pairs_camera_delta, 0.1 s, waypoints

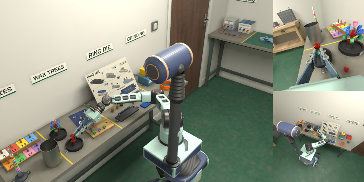R -373 267 1527, -61 72 -34, -74 -35 58, 13. Base. Camera 1135, -3 -83 -55

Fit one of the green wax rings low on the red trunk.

position x=-1 y=+3 z=+0 rotation rx=+0.4 ry=+0.3 rz=-0.1 grip=-1 | base forward=+0 left=+0 turn_left=+0.0
